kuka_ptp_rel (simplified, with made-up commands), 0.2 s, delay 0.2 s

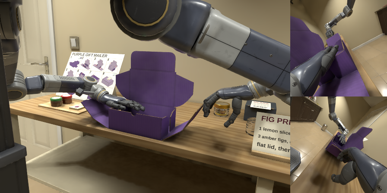R joints 64 68 -84 62 124 -89 -96, 467 -281 92, -1 34 -94, -1 94 34, 55, tips 15 12 124, 21 82 125, 4 82 125, -13 83 122, -28 84 110. L joints 50 47 -81 67 113 -73 -84, 455 85 14, -12 -47 -88, -8 88 -46, 29, tips 55 -104 74, 27 -143 96, 4 -153 102, -17 -145 97, -40 -124 82. Torso joints 635. Base. Camera -258 -387 329, 86 45 -23, 46 -89 2

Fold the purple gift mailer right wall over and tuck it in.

R: PTP_REL {A1 0.12, A2 -2.15, A3 0.96, A4 0.19, A5 1.35, A6 -0.31, A7 -0.35}
R: GRIP(55.4)
L: GRIP(31.0)
L: SET_thumb({thumb_x 1.2, thumb_y 0.9, thumb_z 0.3})
L: SET_little({little_x -0.5, little_y 1.0, little_z 0.3})
